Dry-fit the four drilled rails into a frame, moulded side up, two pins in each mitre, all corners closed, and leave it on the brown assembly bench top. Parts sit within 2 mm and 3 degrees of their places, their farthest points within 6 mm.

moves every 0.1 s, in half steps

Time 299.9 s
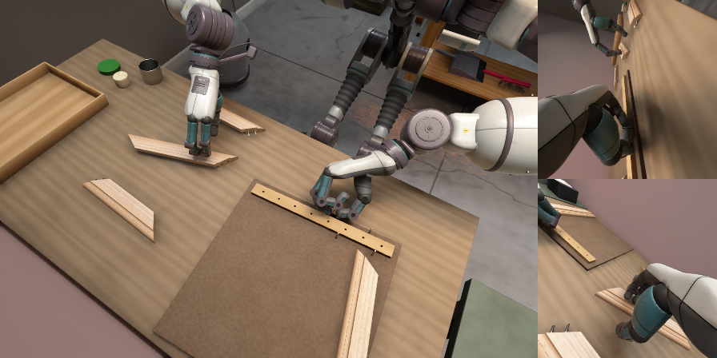C555 R467651384497599489478488403053t521522653i531596654m505595654e433592523 L539654333476570433597512478000t524455634i527429636m509446592e687595347

Ri500511501 Lt500496500i501506500
Rm501499503
Ri499508501 Lt500500499i500501499
Ri499506501 L494504494t501498497i501503497m500500498
Ri499504501 L494500494t501495496i501506496m500501496
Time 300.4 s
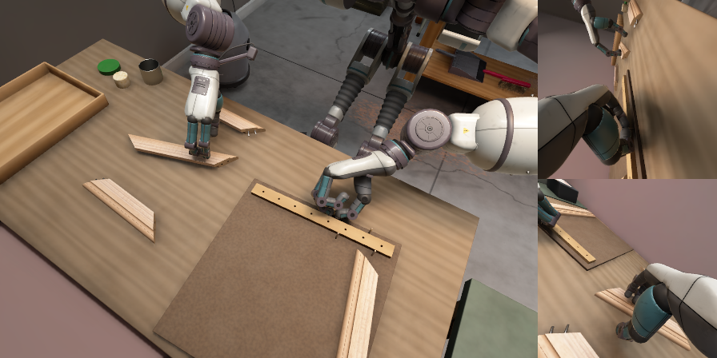C555 R467651384497599489478488403055t521522653i530601655m505594654e433592523 L539654333476570433597512479000t524453633i528433636m509446592e687595347

Ri499502501 L494494494t501493496i501506496
Ri499500500 L495488496m500500496
Ri499498500 L494478494i501506497m500500496
Ri499497500 L494472494m500500496
Ri499495500m502501504e496504477 L494472494m500500496e502474504
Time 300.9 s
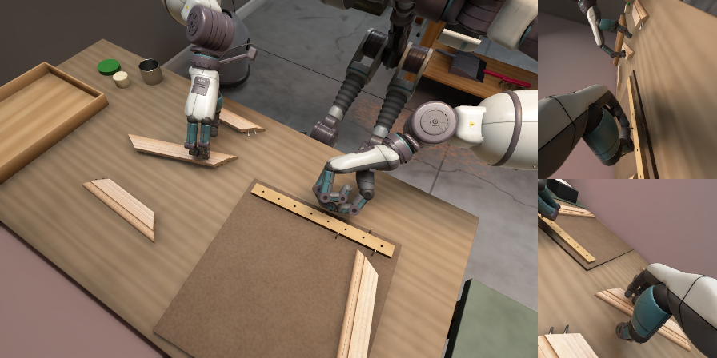C555 R467651383497599488478488403055t521522653i530601655m505593654e433592523 L539648333476570433597512478000t524452632i528434635m509446585e688592347

Ri499494500 L495476496
Ri499493500m502502504 L495486496m500500496
Ri499492500
Ri499491500m502503504
Ri499490499m502504504 Lt501494498m500499498
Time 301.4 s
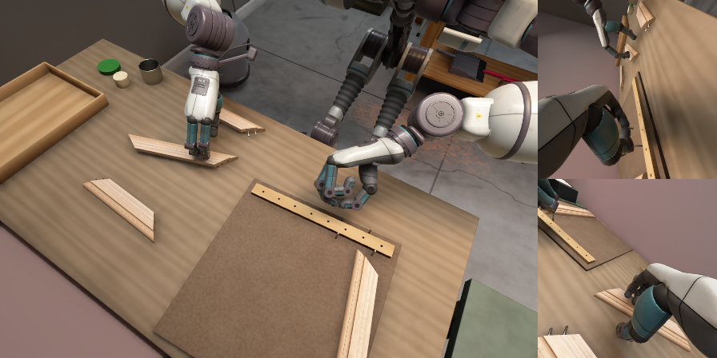C555 R467651383497599488478488403054t521522653i530600655m506592654e433592522 L539644333476570433597512478000t524452632i528434635m509446580e688589348

Ri499489499
Ri499488499m502505504 L495504496
Ri499488499m502506504 Lm500499499
Ri499487499
Ri499486499m502507504
Ri499485499
Ri499484498m501508504
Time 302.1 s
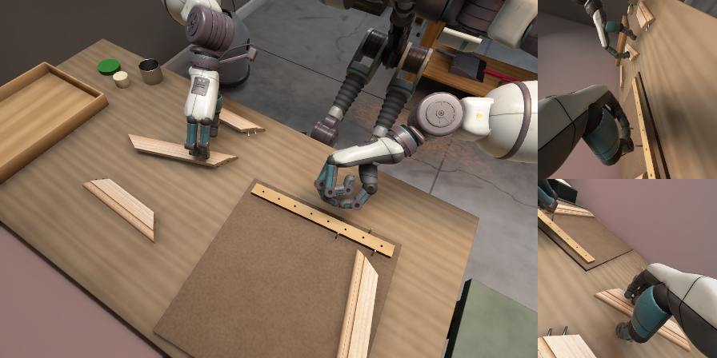C555 R467651383497599488477488403053t521522653i530598655m507592654e433592522 L539644333476570433597512478000t524452632i528433635m509445578e688589348

Ri499484498
Ri500483498m500507504
Rm500507504 L494504497
Ri501482498
hold
Ri501481498m499506505
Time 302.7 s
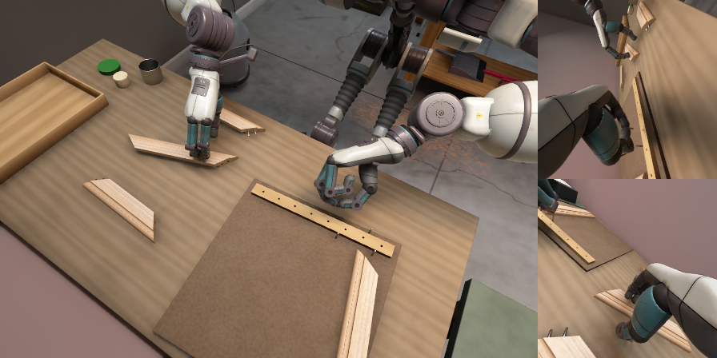C555 R467651383497599488478488403054t521522653i529597655m507596654e433592522 L539644333476570433597512479000t524452632i528433635m509445578e688589348

Ri501481497m499505504
Ri501482497
Rm499504504
Ri500491499m499503504 L495496496
Ri500494499m499502503 L494480497
